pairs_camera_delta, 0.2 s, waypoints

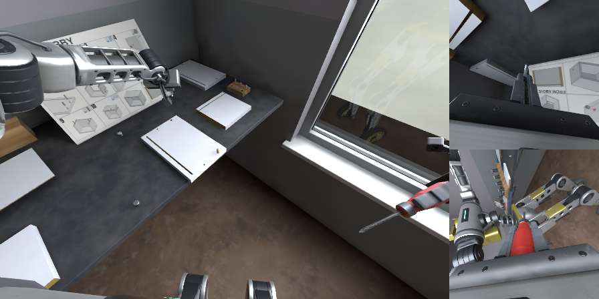R 361 102 336, -88 46 6, 30 47 83, 27. L -209 -236 689, -5 -5 100, -100 5 -4, 5. Base. Head 5 50. Camera 1277, 0 -64 -77

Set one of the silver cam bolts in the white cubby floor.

R: position x=+0 y=+0 z=+0 rotation rx=+0.0 ry=+0.0 rz=+0.1 grip=-10 | L: position x=+1 y=+0 z=+1 rotation rx=-0.1 ry=+0.0 rz=+0.0 grip=-5 | base forward=-40 left=-2 turn_left=+5.8
